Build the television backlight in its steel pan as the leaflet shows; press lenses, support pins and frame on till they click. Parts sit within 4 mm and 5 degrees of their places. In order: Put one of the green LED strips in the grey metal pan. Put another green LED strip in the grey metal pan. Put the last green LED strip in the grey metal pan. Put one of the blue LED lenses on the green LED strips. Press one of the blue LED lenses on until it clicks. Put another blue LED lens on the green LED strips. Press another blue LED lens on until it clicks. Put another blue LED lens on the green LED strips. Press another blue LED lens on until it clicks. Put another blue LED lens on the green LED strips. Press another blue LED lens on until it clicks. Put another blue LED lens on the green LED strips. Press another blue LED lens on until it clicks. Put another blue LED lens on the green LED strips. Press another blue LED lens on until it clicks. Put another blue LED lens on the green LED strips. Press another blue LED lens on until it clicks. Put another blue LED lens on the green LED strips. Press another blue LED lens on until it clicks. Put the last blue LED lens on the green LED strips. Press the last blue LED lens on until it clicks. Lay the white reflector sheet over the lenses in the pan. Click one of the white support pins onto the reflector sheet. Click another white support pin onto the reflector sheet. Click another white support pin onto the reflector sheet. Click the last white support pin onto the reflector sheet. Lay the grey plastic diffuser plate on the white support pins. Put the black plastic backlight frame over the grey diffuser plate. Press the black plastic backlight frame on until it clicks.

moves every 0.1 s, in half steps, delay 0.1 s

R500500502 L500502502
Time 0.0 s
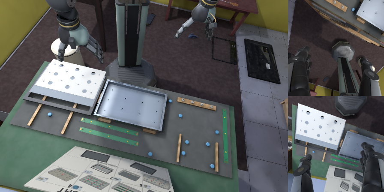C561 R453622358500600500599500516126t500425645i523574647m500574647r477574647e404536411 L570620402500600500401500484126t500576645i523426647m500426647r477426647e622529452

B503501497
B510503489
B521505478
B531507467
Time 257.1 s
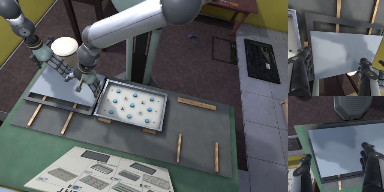C561 R404672376510599492597488479126t500424645i523574646m500573647r477574646e366576444 L446667353470595502407470522126t500576645i523426646m500426647r477426647e530555348

hold
hold
R504500500
hold
R504500500
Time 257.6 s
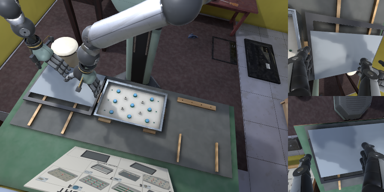C561 R404671376510599492597488480126t500424645i523574646m500573647r477574646e366576444 L446666353470595502407470522126t500576645i523426646m500426647r477426647e530555348

hold
hold
hold
R496514502501500508500
R492528501504500514500
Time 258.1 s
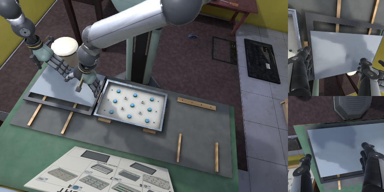C561 R404672376509599492597489479126t500424645i523574646m500573647r477574646e366575444 L446666353470595502407470522126t500576645i523426646m500426647r477426647e530555348

R491532500505500515500
R492530501502498514500
R496526502e502512484
R499522503499500503500e501512493
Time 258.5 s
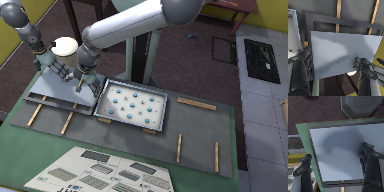C561 R402679376499600495598500480126t500424645i523574646m500573647r477574646e367576436 L446666353470595502407470522126t500576645i523426646m500426647r477426647e530555348

R499514503e500508496
R499506503e500504500
R488506503e498508505
R475504507
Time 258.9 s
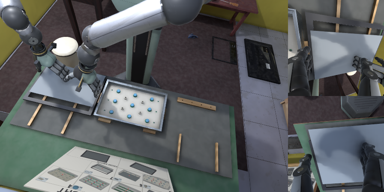C561 R400680376500600494598499480126t500424645i523576646m500576646r477576646e367578437 L446666353470595502407470522126t500576645i523426646m500426647r477426647e530555348

R467504509m500498501
R467502510i500497501r500497501
R474496510i500497502m500497502r500496502
R481488506i500496502
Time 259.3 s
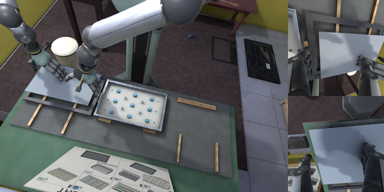C561 R394680378500600494598499480126t500424645i523575646m500575646r477575646e366578442 L446666353470595502407470522126t500576645i523426646m500426647r477426647e530555348

R491480504499500498500i500498501r500498501 L495504504
R499476503499500492500m500499500r500501500 L485506507
R502476504499500483500i500501499m500501499 L480506509
R502478504495498474500m500501499 L482506508e486520502
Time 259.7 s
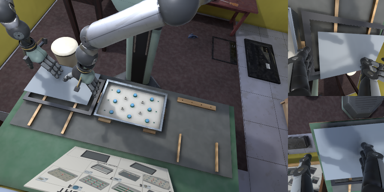C561 R392675378507600494598492480126t500424645i523573647m500573647r477574647e366579448 L443667354470595502407470522126t500576645i523426646m500426647r477426647e527556349

R501478502493498470500 L482506508e489522500
R501478502493498470500 L484506507e487522501
R503482501495498474500
R503488501496500482500 L501502502
